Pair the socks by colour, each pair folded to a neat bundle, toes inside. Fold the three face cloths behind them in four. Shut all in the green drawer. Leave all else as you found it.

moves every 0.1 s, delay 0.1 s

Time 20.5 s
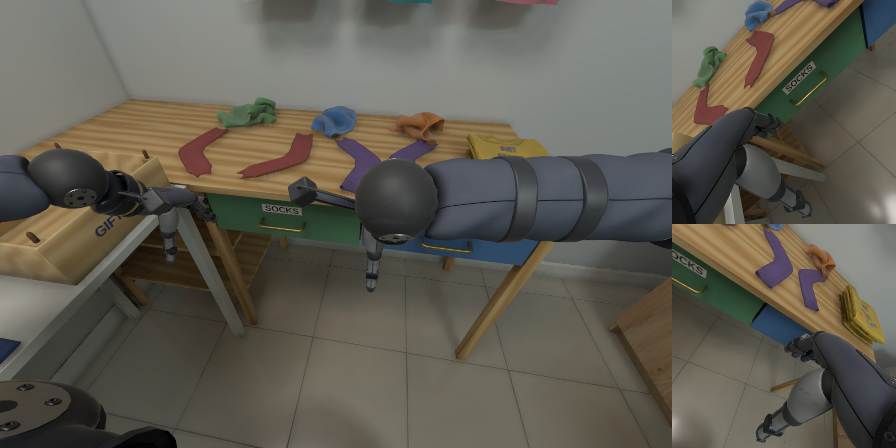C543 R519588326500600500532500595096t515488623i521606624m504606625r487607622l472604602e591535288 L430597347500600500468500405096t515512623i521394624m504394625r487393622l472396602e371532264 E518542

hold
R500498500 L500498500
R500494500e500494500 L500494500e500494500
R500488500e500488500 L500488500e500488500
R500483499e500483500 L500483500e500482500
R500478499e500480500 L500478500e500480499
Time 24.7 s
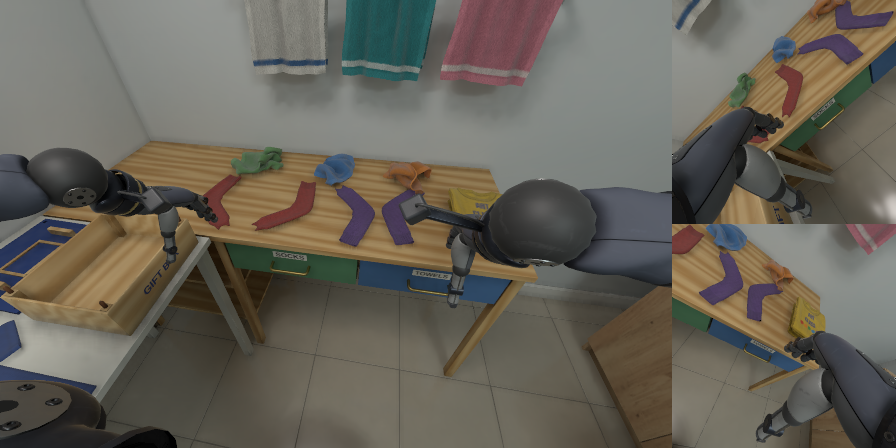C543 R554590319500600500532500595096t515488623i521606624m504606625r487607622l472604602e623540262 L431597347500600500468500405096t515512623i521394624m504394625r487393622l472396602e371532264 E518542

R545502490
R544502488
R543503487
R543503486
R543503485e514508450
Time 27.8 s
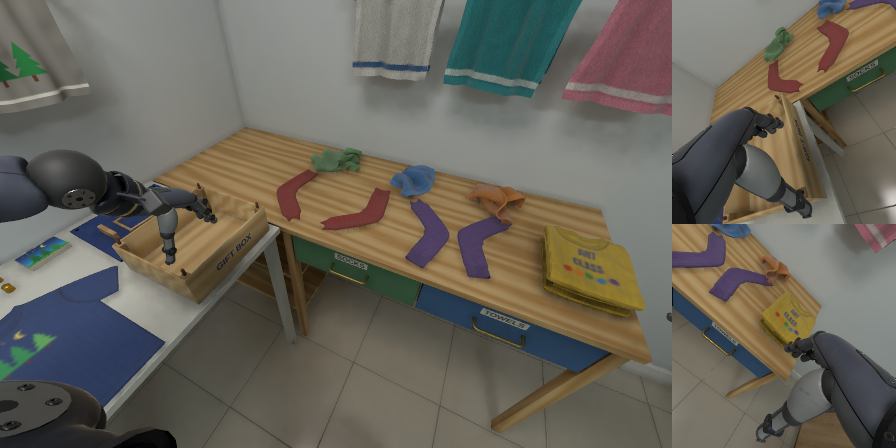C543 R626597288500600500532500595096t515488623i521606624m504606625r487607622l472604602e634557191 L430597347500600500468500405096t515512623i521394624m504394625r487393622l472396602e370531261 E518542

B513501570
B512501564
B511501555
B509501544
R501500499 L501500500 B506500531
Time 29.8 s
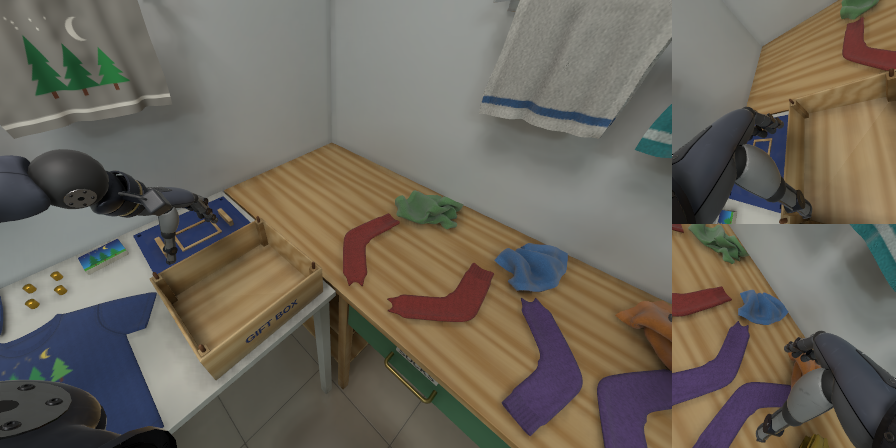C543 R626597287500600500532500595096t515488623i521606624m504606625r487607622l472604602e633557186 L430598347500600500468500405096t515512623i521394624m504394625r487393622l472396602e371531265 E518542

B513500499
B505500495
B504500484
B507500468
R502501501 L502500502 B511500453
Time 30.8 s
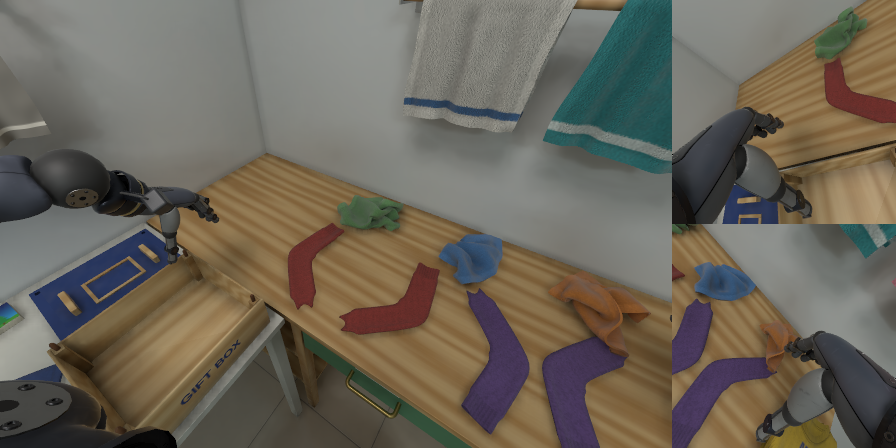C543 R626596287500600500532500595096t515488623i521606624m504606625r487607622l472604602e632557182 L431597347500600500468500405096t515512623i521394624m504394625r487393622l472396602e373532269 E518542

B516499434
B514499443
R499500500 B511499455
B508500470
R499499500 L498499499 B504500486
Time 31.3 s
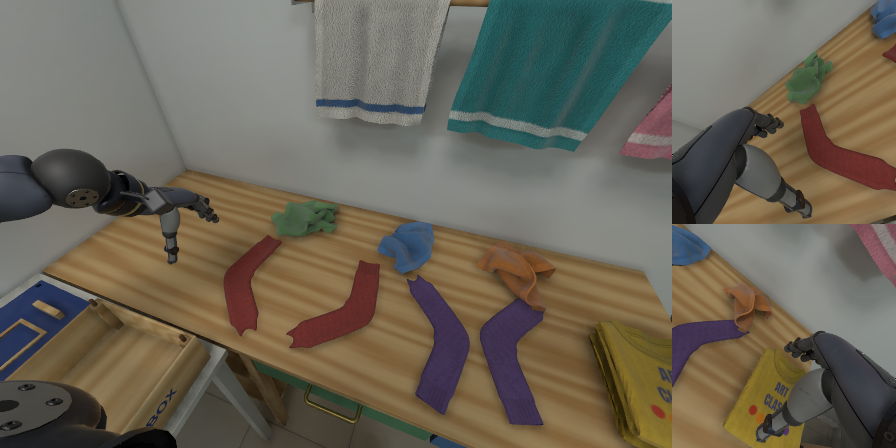C543 R626597287500600500532500595096t515488623i521606624m504606625r487607622l472604602e632557184 L431598347500600500468500405096t515512623i521394624m504394625r487393622l472396602e371532266 E518542

R498499501 L497500499
hold
L499500499
hold
hold
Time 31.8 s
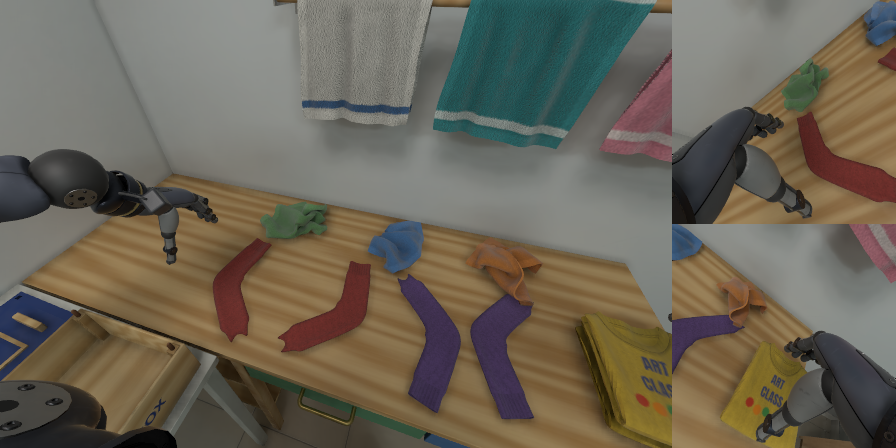C543 R626596288500600500532500595096t515488623i521606624m504606625r487607622l472604602e632557186 L430598347500600500468500405096t515512623i521394624m504394625r487393622l472396602e371532264 E518542

hold
hold
E496503
E477515
E451532
E431545
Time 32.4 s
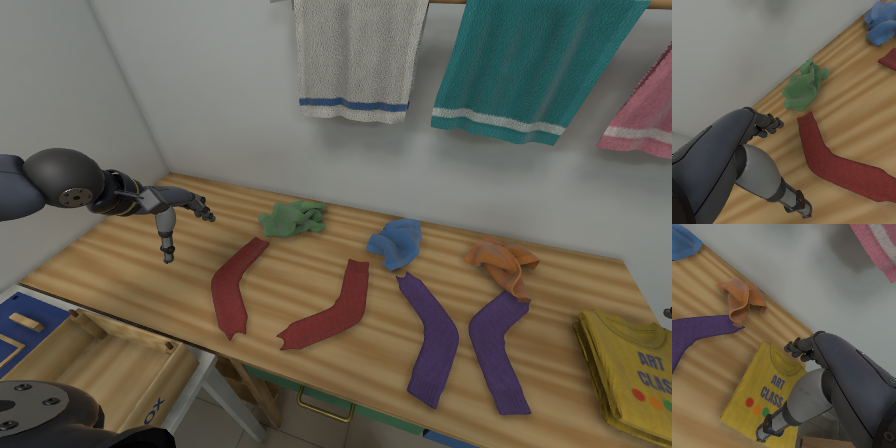C545 R623596294500600500527500596096t515488623i521606624m504606625r487607622l472604602e634556192 L425597344500600500472500404096t515512623i521394624m504394625r487393622l472396602e369531259 E516544

E432544
E454530
hold
hold
hold
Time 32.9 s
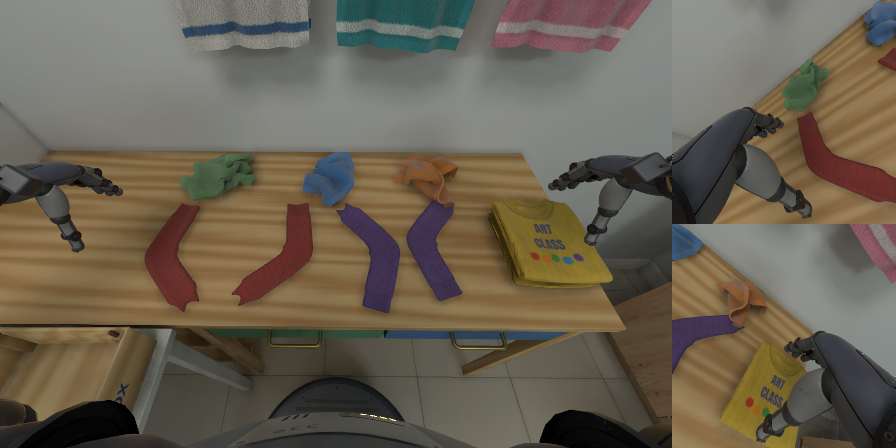C554 R602592325500600500501500600096t515488623i521606624m504606625r487607622l472604602e639553230 L398594322500600500498500400096t515512623i521394624m504394625r487393622l472396602e366528226 E500554

hold
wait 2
B500500502
B500500513
B500500530
R498500501 L499500499 B500500547
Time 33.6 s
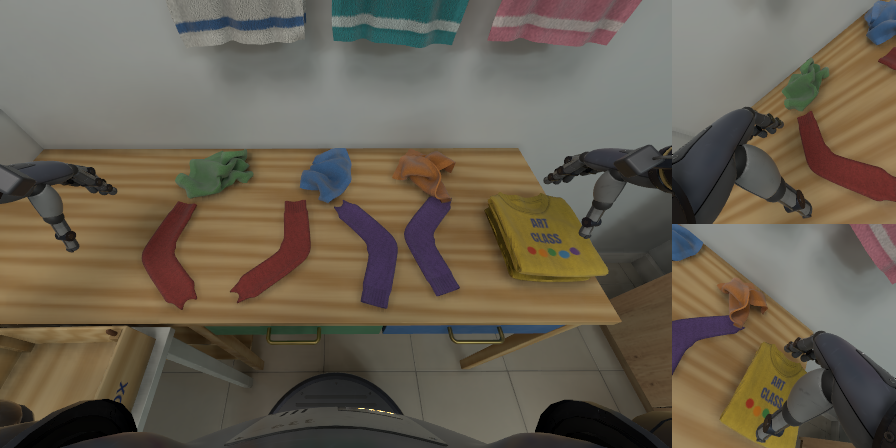C555 R602593326500600500501500600096t515488623i521606624m504606625r487607622l472604602e639553233 L397593322500600500499500400096t515512623i521394624m504394625r487393622l472396602e366528223 E500554

L498500499 B500500553
L498500499 B500500549
B500500534
R502500499
L503500501
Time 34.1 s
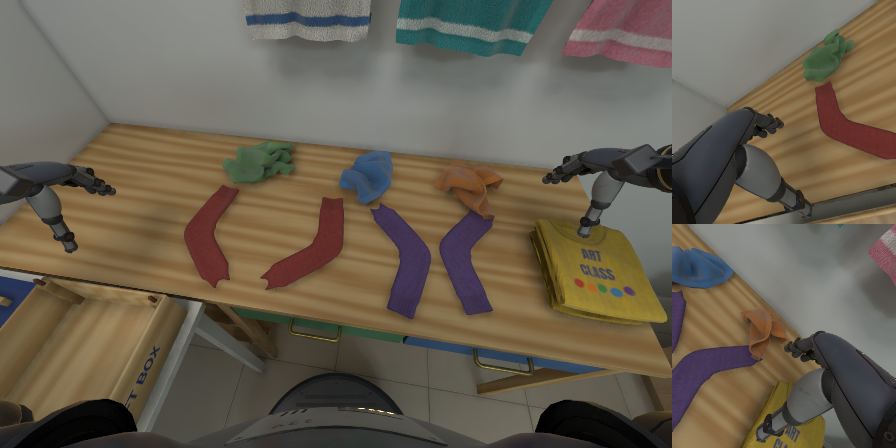C555 R601592326500600500501500600096t515488623i521606624m504606625r487607622l472604602e640552231 L397594321500600500499500400096t515512623i521394624m504394625r487393622l472396602e367527224 E500554

R502500499 L502500501
hold
L499500500
hold
hold
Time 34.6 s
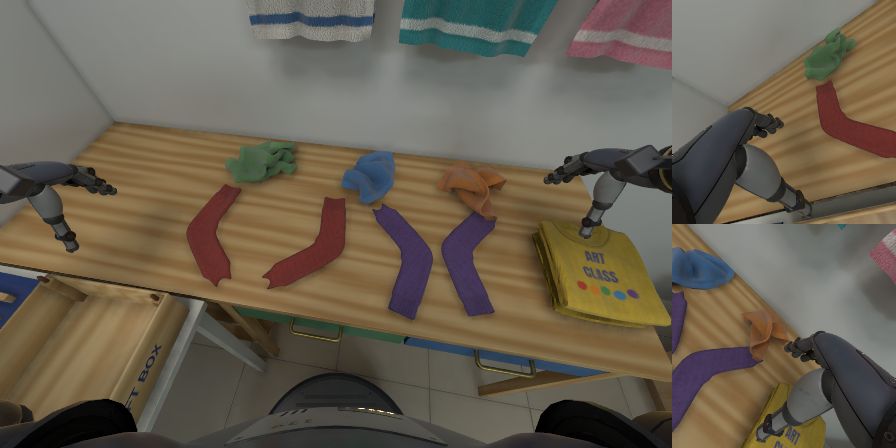C555 R602592326500600500501500600096t515488623i521606624m504606625r487607622l472604602e640553231 L398594322500600500499500400096t515512623i521394624m504394625r487393622l472396602e367527225 E500554

hold
R499500500
R495500501500500502500
R489500503499499505500
R482500505499498508500
R475500507499498511500
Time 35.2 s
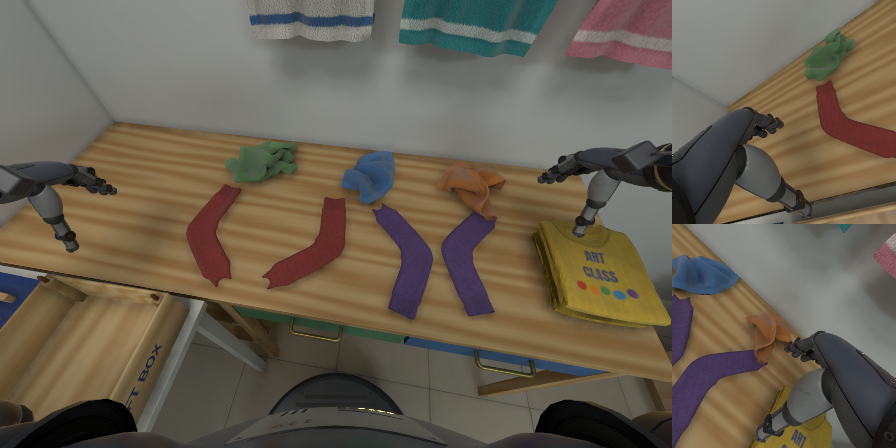C555 R597592327493600499499501600096t515488623i521606624m504606625r487607622l472604602e640552233 L397594322500600500499500400096t515512623i521394624m504394625r487393622l472396602e366527225 E500554

R467500508498498514500
R460498509496498517500
R453496509495499520500
R447494508493499523500
R442491507491499525500
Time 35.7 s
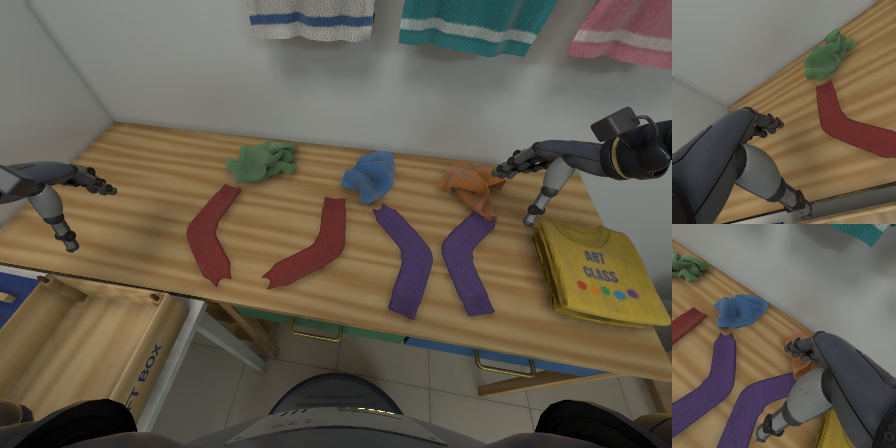C555 R573591331462592491495508600096t515488623i521606624m504606625r487607622l472604602e639551245 L397594322500600500499500400096t515512623i521394624m504394625r487393622l472396602e366527225 E500554

R439487506489500527500
R436484505486502529500e492494536 Le500500500
R434480505483503531500e490492537
R433477505480504531500e486494541
R433475505476505531500e483498543
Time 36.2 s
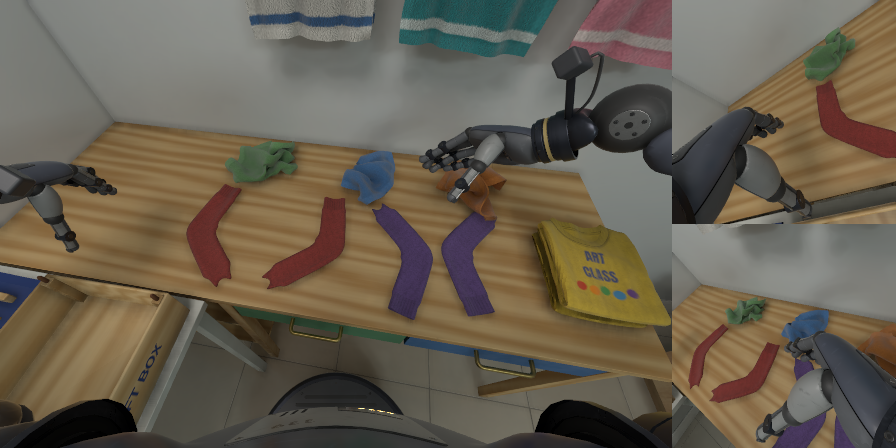C555 R537580334421554472488531594096t515488623i521606624m504606625r487607622l472604602e634548265 L397594322500600500499500400096t515512623i521394624m504394625r487393622l472396602e366527225 E500554

R434473507472507531500e480498543
R436474510468509530500e475496544
R438476512465510529500e471497544
R440479515462511526500e469497542
R442486518459512524500e464498542
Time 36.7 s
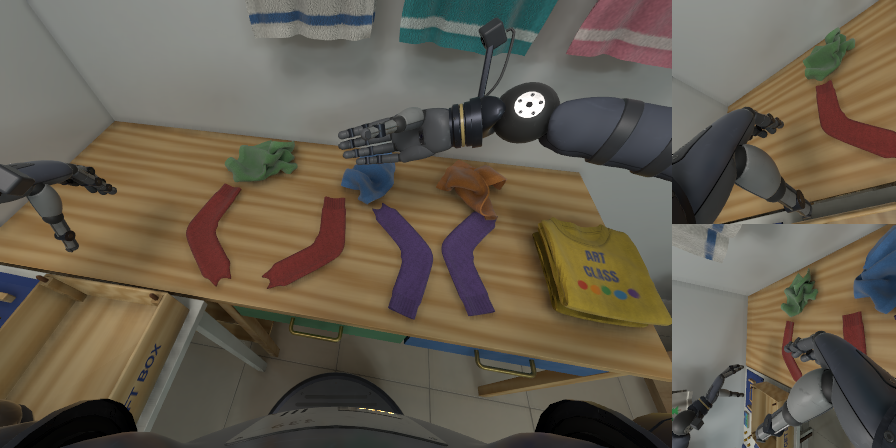C555 R503564339404488475474570566096t515488623i521606624m504606625r487607622l472604602e621546289 L397593322500600500499500400096t515512623i521394624m504394625r487393622l472396602e366527225 E500554

R444494520456514521500e460499540
R446502521454515517500e457499537
R449511522453517515500e456502533
R453518525452520513500
R459526526450523512500
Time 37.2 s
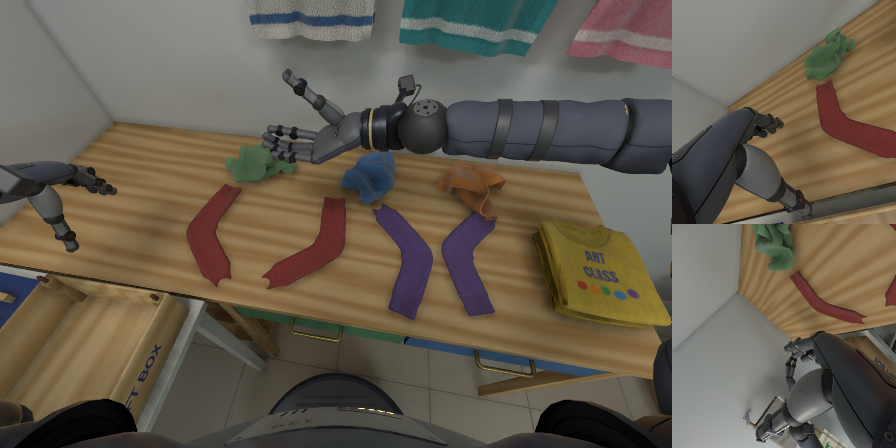C555 R475565354415457529457590505096t515488623i521606624m504606625r487607622l472604602e598547308 L398593322500600500499500400096t515512623i521394624m504394625r487393622l472396602e367527225 E500554

R465531525448525511500
R470537521447527510500e455507518
R474541515447528509500
R478543505449528508500
R482541496451527508500
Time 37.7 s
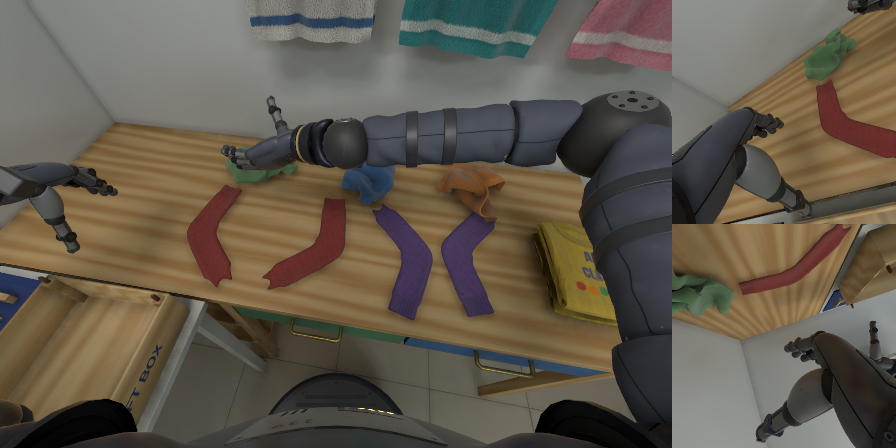C555 R461588365450503587430558458096t515488623i521606624m504606625r487607622l472604602e576552317 L397594322500600500499500400096t515512623i521394624m504394625r487393622l472396602e366528225 E500554

R484536488453526507500
R487531482455525506500e471505504
R488526477457524505500e476506502
R489520474460522505500e480507501
R489515471463520504500e483507500
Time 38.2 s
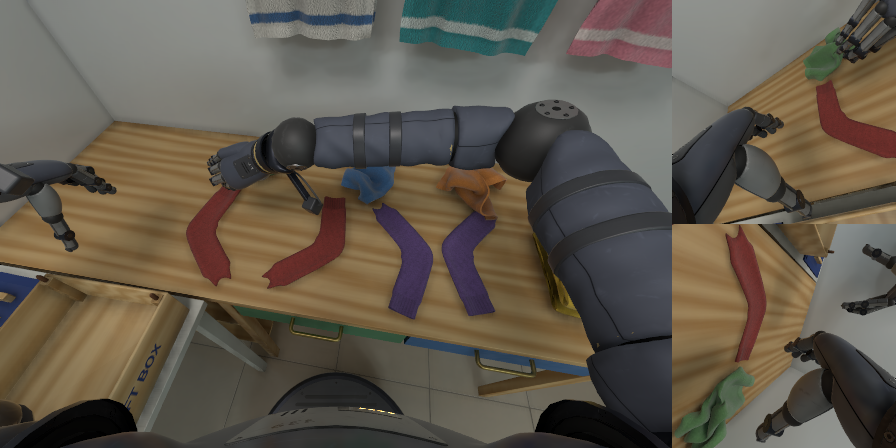C555 R455605355485569571407514466096t515488623i521606624m504606625r487607622l472604602e561556319 L397593322500600500499500400096t515512623i521394624m504394625r487393622l472396602e367527225 E500554

R490512470466518502500e483506500
R490508469468516501500e484504500
R491505470471514501500
R492502472475512500500
R493500475478509499500
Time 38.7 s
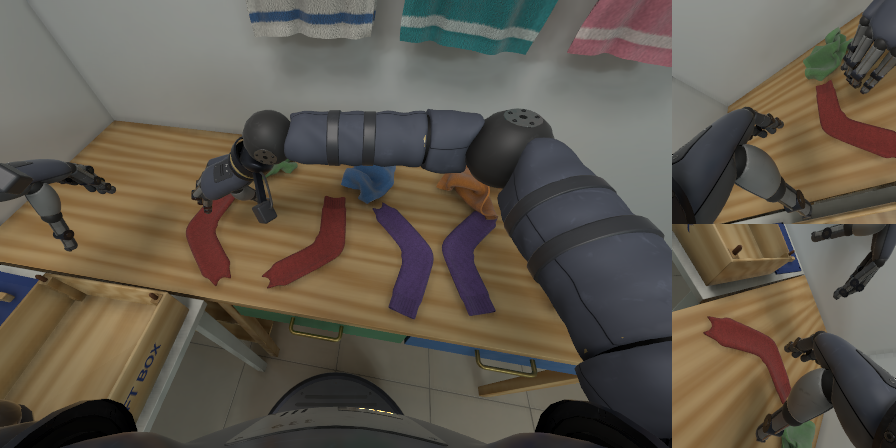C555 R450610337497597526400499491096t515488623i521606624m504606625r487607622l472604602e554559319 L398593322500600500499500400096t515512623i521394624m504394625r487393622l472396602e367527225 E500554

R494499479482507499500
R495499482485506499500e493501499
R496499487489505499500e496500499
R498499492493503499500e496498500
R499499495e497500500
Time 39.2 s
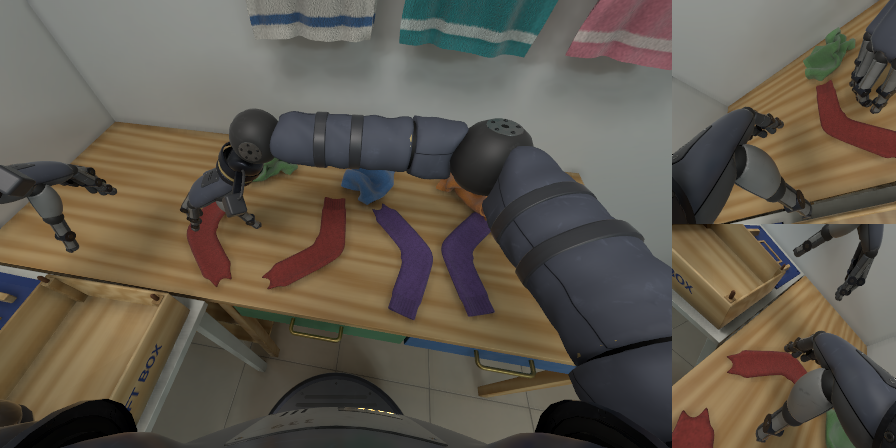C555 R447610328500600501400500501096t515488623i521606624m504606625r487607622l472604602e550560318 L398594322500600500499500400096t515512623i521394624m504394625r487393622l472396602e367527225 E500554

R500499498499500500500
hold
hold
hold
R499501500t500507501i500493501m500492500r500493500l500495503 L503502505500504500500t500493501i500507501m500508500r500508500l500505503
R498504500t500512501i500488501m500488500r500488500l500491505 L506504511500508500500t500489501i500512501m500512500r500512500l500509505
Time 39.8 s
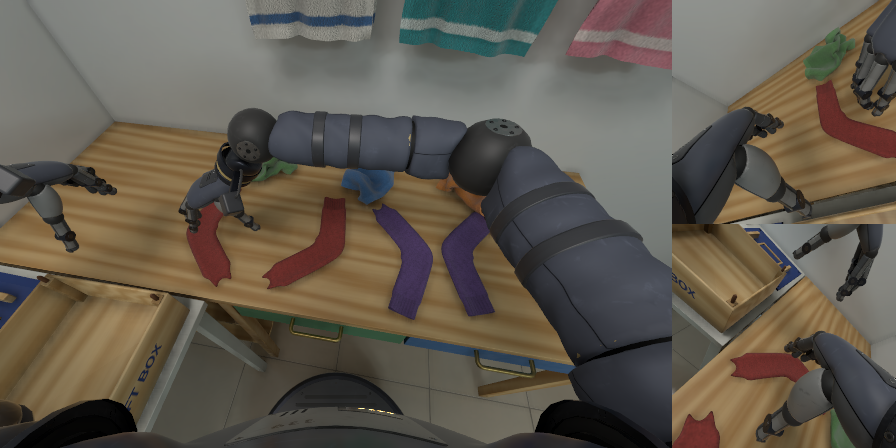C555 R447610327500600500400500501096t515488623i521605624m504606625r487606622l472604602e550561318 L398594322500600500498500400096t515512623i521395624m504394625r487393622l472396602e366528226 E500554

R498507500500499500500t500512501i500487501m500488500r500488500l501491504 L509506517500512500500t500488501i500513501m500512500r500512500l500509504
R497509500t500512500i500489500m500488500r500488500l501490504 L511508521500515500500t500488500i500511500m500512500r500512500l501510504
R497509499500499500500t500512500i500489500m500488500r500488500l500492503 L513509523500517500500t500488500i500511500m500512500r500512500l500508503
R497509499500499500500t500512500i500490500m500488500r500488500l500487502 L513508524500517500500t500488500i500510500m500512500r500512500l500514502
R497508499500498500500t500512500i500489500m500488500r500488500l500486501 L512507524500517500500t500488500i500511500m500512500r500512500l500514501
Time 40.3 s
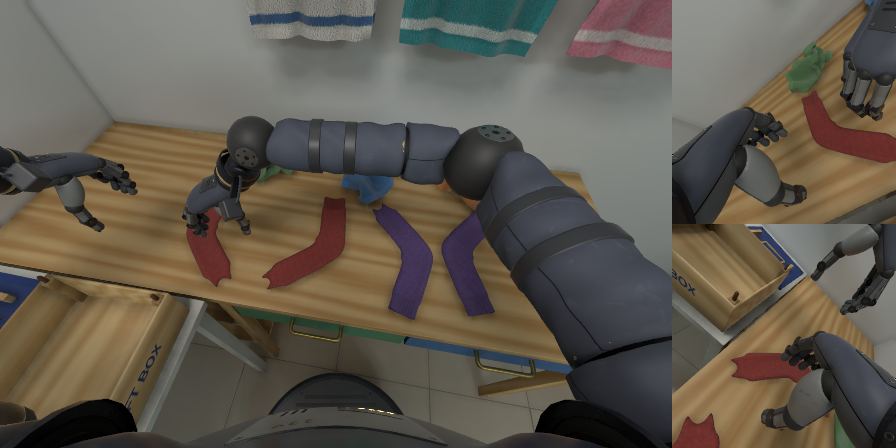C555 R446614327500600500400500500062t515508624i521585626m504585625r488586622l472589609e548564318 L403597332500600500473500404062t515492624i521415626m504415625r488414622l472411609e362544238 E500554

R497509499t500502500i500499500m500499500r500495500l500494499 L512508523500517500500t500498500i500501500m500501500r500505500l500506499
R497509499t501511498i500494499m500498499r500495500l500497499 L513508523501517500500t500489499i500506499m500502499r500505500l500503499
R497509499500499501500t500503500i500496500m500496500 L513508523501517500500t500497500i500504500m500504500
R498508498t500503500m500495500 L513508523500516500500t500497500m500505500
R498509498500499500500t499501500i500499500m500500501 L513508523500516500500t500499500i500501500m500500501
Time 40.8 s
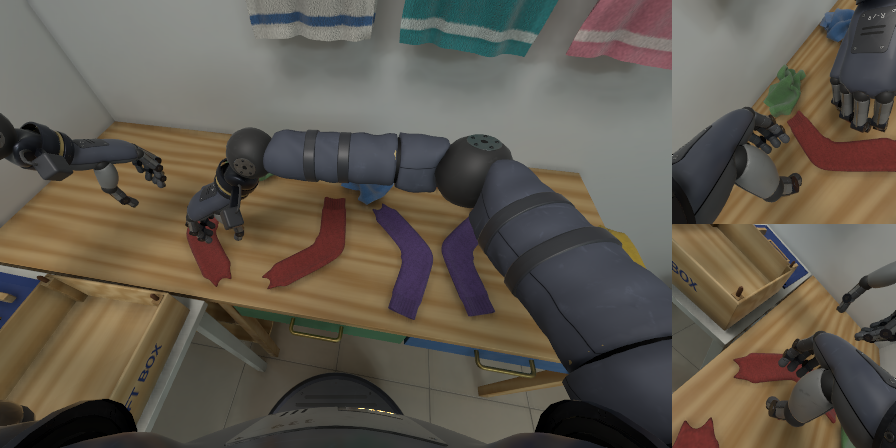C555 R444619327500600500400500497041t516520624i521575625m504576625r488576622l473578609e547567317 L410602344500600500445500417042t515481624i521425625m504424625r488424622l473423609e365566255 E500554

R497509499500498500500t500513498i500493499m500498499 L513508523500517500500t501487498i500507499m500502500
R497508500t500499500i500499500m500499500 L512508523501517500500t499500500i500501500m500501500
R497508499500499500500t500496501i500501500 L512509523501517500500t500503500i500499500
R497509498500499500500 L513510523500517500500
R497509499500499500500 L514511522500517500500
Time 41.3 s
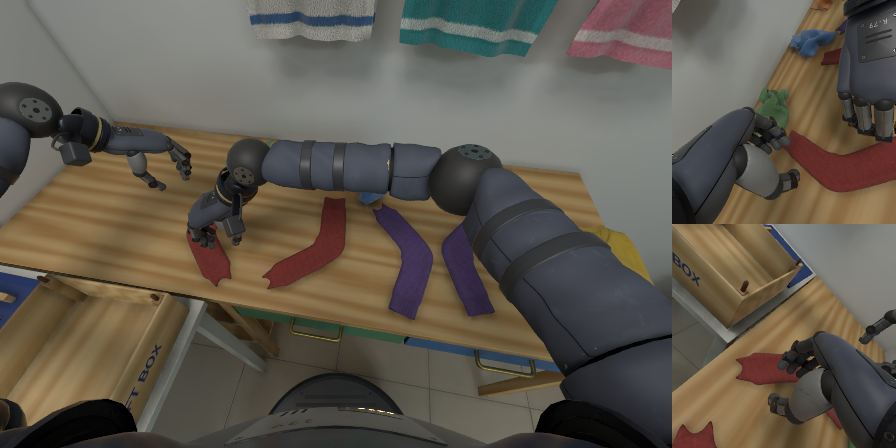C555 R443624326500600500400500495039t515520624i521573625m504575625r488575622l473577609e544570316 L416607357500600500422500438038t515479624i521427625m504425625r488425622l473423609e375578273 E500554

R497509500500499500500 L514514522500516500500
R497508499500499500500 L515517522501516500500
R497508498500499500500e496501499 L516521521501517501500
R497509499 L517526520500517501500
R497509499500498500500 L518530519500516500500
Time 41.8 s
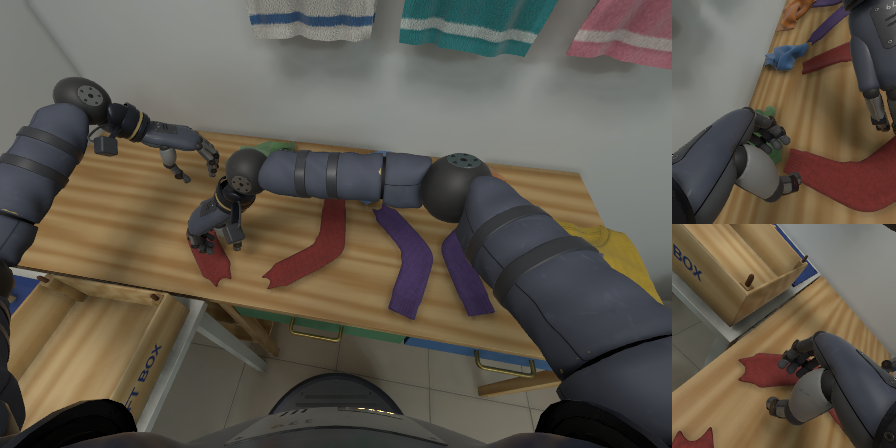C555 R441628325500600500400500493040t515519625i521574625m504575625r488575622l473577609e542572315 L424616368500600500406500465040t515480624i521426625m504425625r488425622l473423609e388583289 E500554

R498508499 L517532518501515500500
R498507499 L516530515501514500500
R498505499 L513525511500511500500
R499504499501499500500 L509517508500507500500
L504509504501504501500
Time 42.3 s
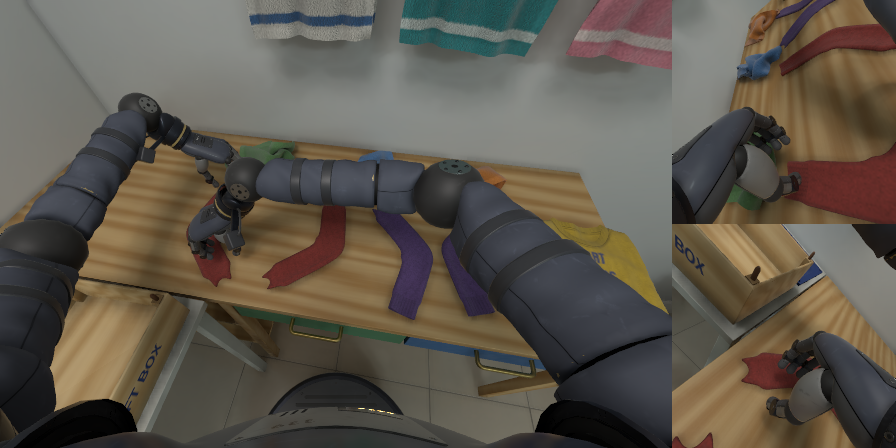C555 R439632325500600500400500491040t515519625i521574625m504575625r488575622l473577609e540574314 L432631376501600499401501489040t515480624i521426625m504425625r488425622l473423609e402585300 E500554

hold
L500500500
hold
hold
R500506500 L501506500
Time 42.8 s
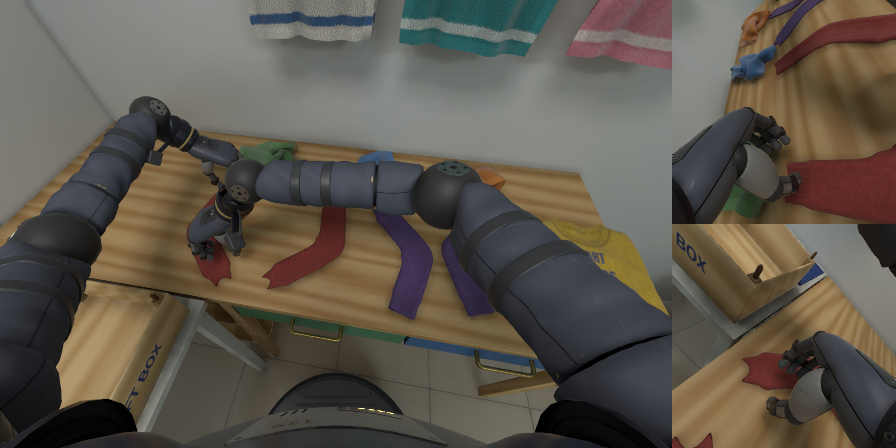C555 R439632325500600500400500491040t515519625i521574625m504575625r488575622l473577609e540574314 L433633377500600500400500491040t515480624i521426625m504425625r488425622l473423609e403585301 E500554

R500513500e498512496 L500512500500499500500
R500517500499500500500e499519493 L500516500
R500515500e499516494 L500514501
R500509500e499508497 L501509500499500499500
hold
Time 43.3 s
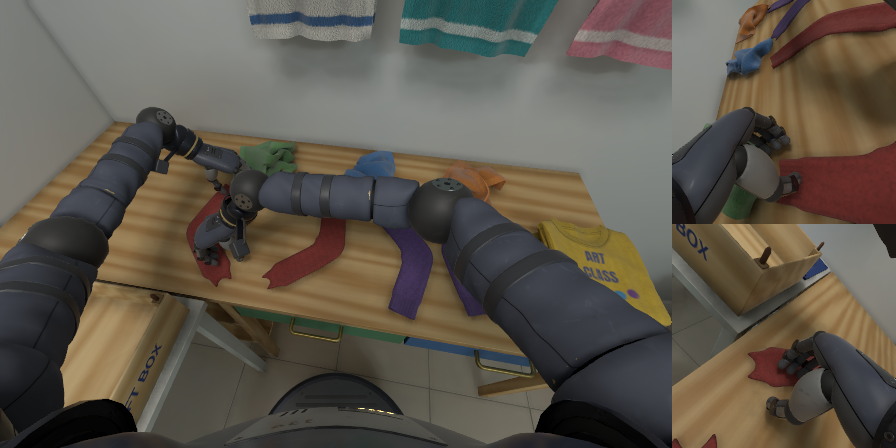C555 R439639325500600499400500491040t515519625i521574625m504575625r488575622l473577609e540580312 L433639377500600500400500490040t515480624i521426625m504425625r488425622l473423609e405587301 E500554

L500500500500500500500
hold
hold
R500501500 L500501500
L500502500
R500501500 L500503500
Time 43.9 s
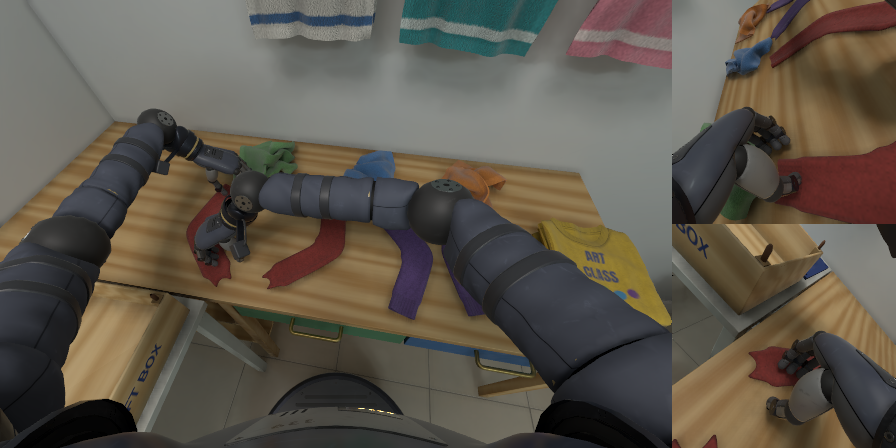C555 R439639325500600500400500491040t515519625i521574625m504575625r488575622l473577609e540581312 L433640377500600500400500490040t515480624i521426625m504425625r488425622l473423609e405587301 E500554

R500501500 L500503500
R500502499 L500503499
R500502499 L501503499
R500503500 L500503500
R501503500 L500502500
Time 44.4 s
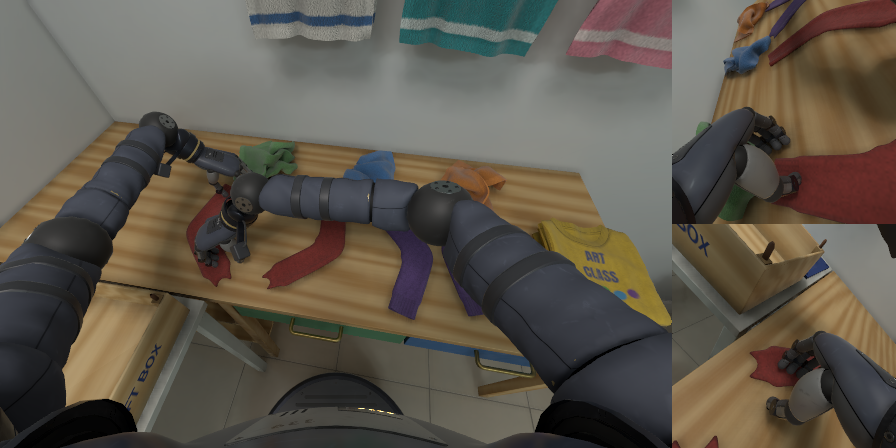C555 R439640325500600500400500491040t515519625i521574625m504575625r488575622l473577609e539581311 L433641377500600499400500490040t515480624i521426625m504425625r488425622l473423609e406587301 E500554

R501502500 L500501500
R500502500
R500502500 L500501500
R500502500
L500501500t500501501
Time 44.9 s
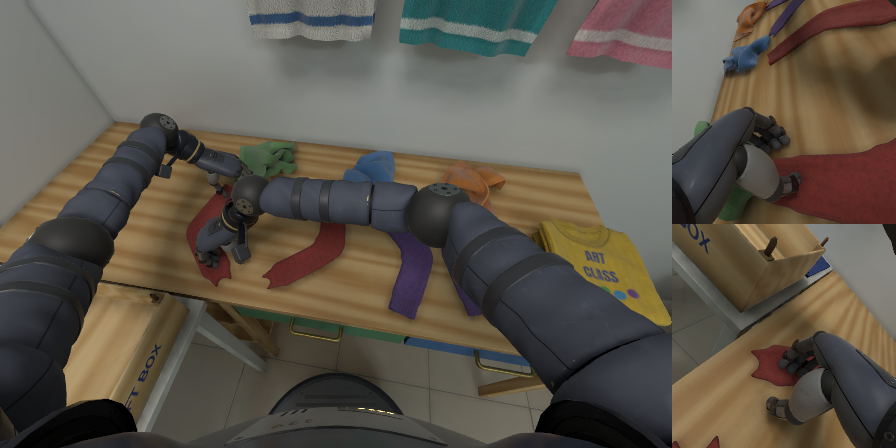C555 R439642325500600500400500491040t515519625i521574625m504575625r488575622l473577609e539582311 L433642377500600500400500490040t515480624i521426625m504425625r488425622l473423609e406587301 E500554

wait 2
Lt499501500
R500502500i500501500 L500502500
hold
R501503500
L500503500
Ri500501501
hold
Rm500499501
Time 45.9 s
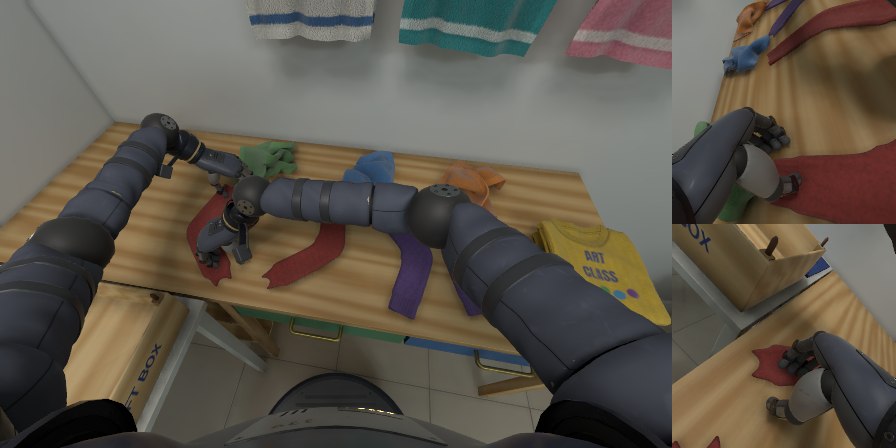C555 R439642325499600500400499491040t515519625i521574626m504574625r488575622l473577609e539582311 L433642377500600500400500490041t515481624i521426625m504425625r488425622l473423609e406587301 E500554

Rm500499500
R500504500m500499500
Ri501501500
R500503501
Ri501502500
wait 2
Rt500506500i500495500m500495500r500495500l500494500 Lt500495500i500504500m500505500r500505500l500506500
hold
Rt500505500i500495500m500495500r500495500l500494500 Lt500495500i500504500m500505500r500505500l500506500
R501503500t500505500i500495500m500495500r500495500l500495500 Lt500495500i500504500m500505500r500505500l500505500
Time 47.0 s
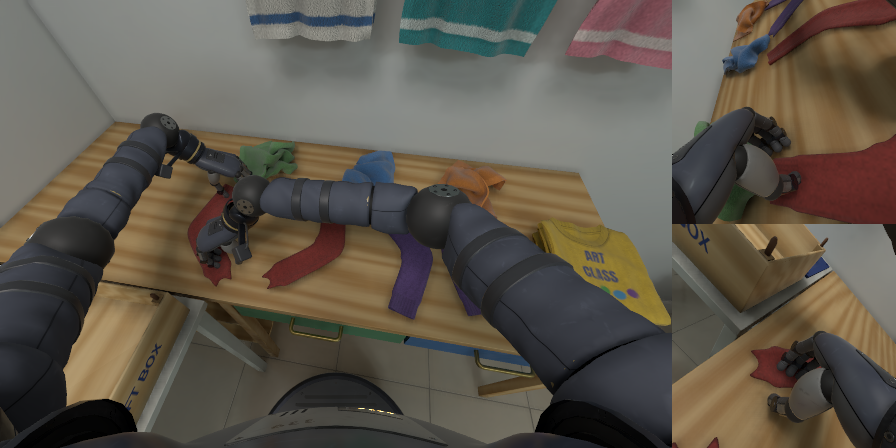C555 R439642325499600500400499491030t515524625i521570625m504569625r488570622l472571609e539582311 L433642377500600500400500490034t515478625i521430625m504430625r488430622l473429609e406587302 E500554

Rt500505500i500495500m500495500r500495500l500495500 Lt500495500i500504500m500505500r500505500l500505500
Rt500505500i500495500m500495500r500495500l500495500 Lt500495500i500504500m500505500r500505500l500505500
Rt500505500i500495500m500495500r500495500l500495500 Lt500494500i500504500m500505500r500505500l500504500
Rt500505500i500495500m500495500r500495500l500495500 L500502500t500494500i500504500m500505500r500505500l500504500
Rt500505500i500495500m500495500r500495500l500495500 Lt500494500i500505500m500505500r500505500l500504500
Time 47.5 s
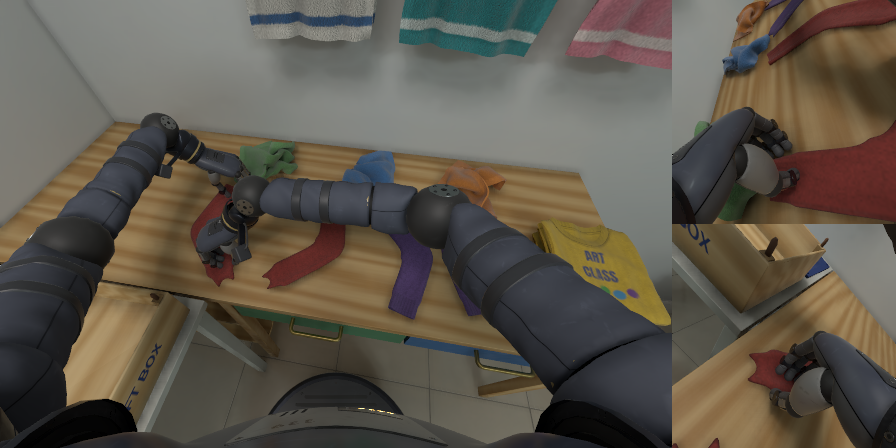C555 R439642325499600500400499491015t515532625i521562625m504562625r488562622l472563609e539582311 L433642377500600500400500490021t515473625i521436625m504438626r488438622l473436609e406587301 E500554

Rt500505500i500495500m500495500r500495500l500496500 Lt500494500i500505500m500505500r500505500l500504500
Rt500505500i500495500m500495500r500494500l500496500 L500503500t500493500i500505500m500505500r500505500l500504500
Rt500505500i500495500m500495500r500494500l500495500 Lt500493500i500505500m500506500r500505500l500504500
Rt500505500i500495500m500495500r500494500l500495500 Lt500493499i500505500m500506500r500506500l500504500
Rt500505500i500495500m500495500r500494500l501495500 L501503500t500492499i500505500m500506500r500506500l500504500
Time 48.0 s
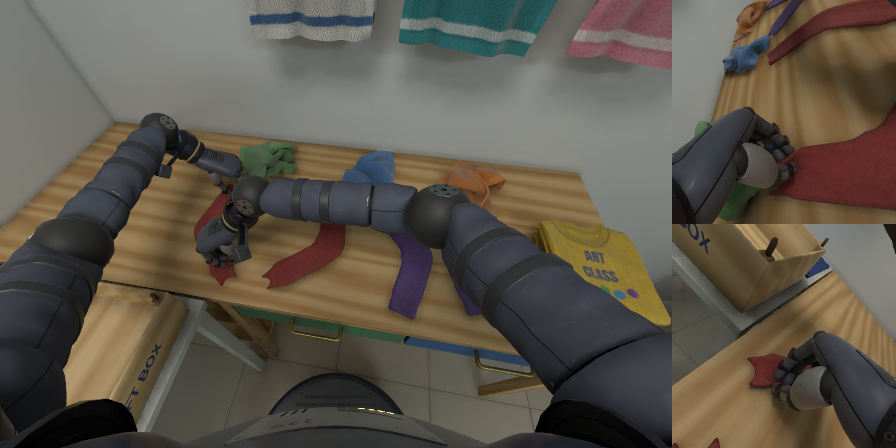C555 R439642325499600500400499491000t515539625i521555625m504554625r488554622l472556609e539582311 L433642377500600500400500490004t515464625i521444626m504447626r488446622l473443609e406587301 E500554

Rt500506500i500495500m500495500r500494500l501495500 Li500505500m500506500r500506500l500504500
Rt499507499i500494499m500495500l500495500 Lt501494500i500506500m500505500r500505500l500504500
R502503501t500508499i500494499m500494500r500497499l500496500 Lt501499500i500507499m500504499l500504500
Rt501515495i499492497m500497498 Lt501492498i500505499m500504498l500505500
R501503501t502527489i498486494m501492496 Lt502479493i499511496m501508496
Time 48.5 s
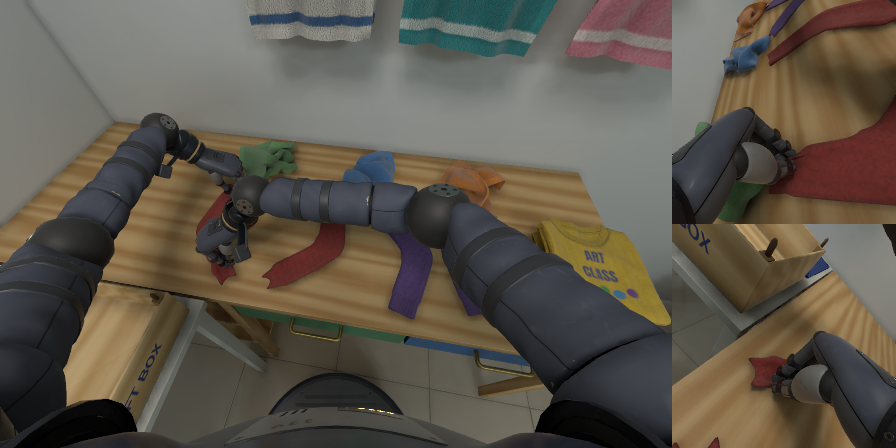C555 R439642325500600500400500491000t514542626i521550625m504548625r487547621l472549609e539582311 L433642377500600500400500490000t515463626i521449626m504451627r487453622l473449609e406587301 E500554

Rt504536483i497481491m501491495 Lt504469486i498515493m501510494
Lt504465484i498518492m501511494
R500503501
hold
Ri496483492
hold
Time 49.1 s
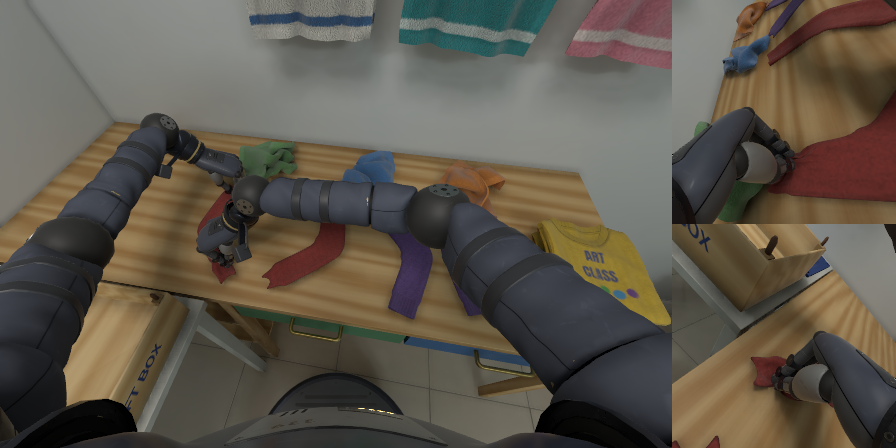C555 R439642325500600500400500491000t514545625i523549625m505548625r487547621l472549609e539582311 L433642377500600500400500490000t514460625i519447626m503452626r487453622l473451609e406587301 E500554

hold
hold
L500504501
hold
hold
R500503500t504532485
hold
L499503500
hold
L500504500
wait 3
R500499500 L499499500
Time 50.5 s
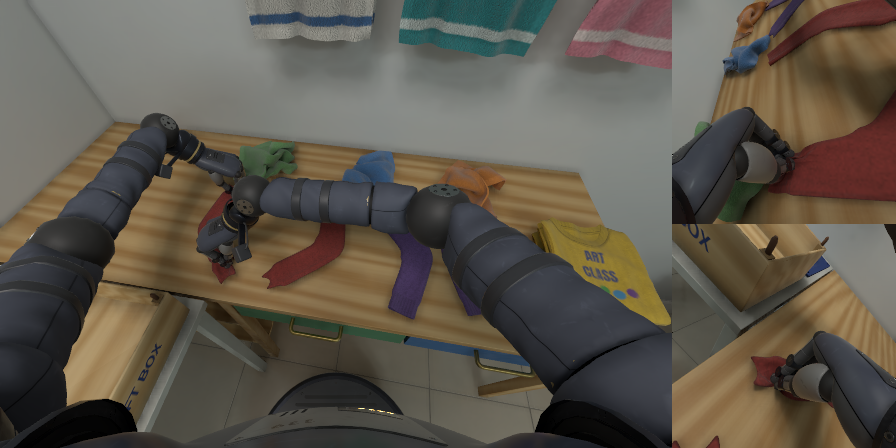C555 R439642325500600500400500491000t515546625i523549625m505548625r487547621l472549609e539582311 L433642377500600500400500490000t514460625i519447626m503451626r487453622l473451609e406587302 E500554

R500493500 L499493500
R500485500 L500485500
R500479499500501500500 L501479500
R501477498 L502476499500501500500
R502477498500501500500 L503477498500502500500
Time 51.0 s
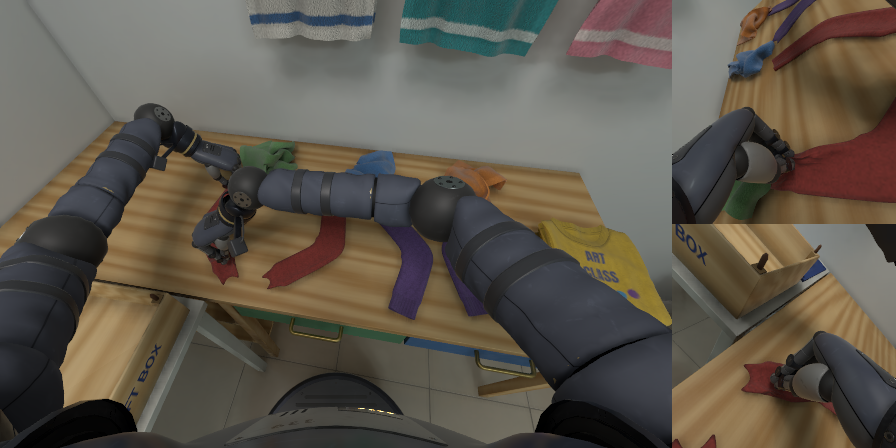C555 R440634325500600500400500492000t515546625i523549625m505548625r487547621l472549609e540578313 L433634377500600500400500491000t514460625i519447626m503451626r487453622l473451609e404585301 E500554

R502478498500502500500 L505478498500502500500
R502479498t500497500i498501500m499502500r500504500l500504500 L506479498500502500500
R502479498500502500500e504485505 L506478498500502500500
R502478498500503500500m499502500 L506479498500502500500
R502480497t501508497i498495498m500499499 L506480498500502500500
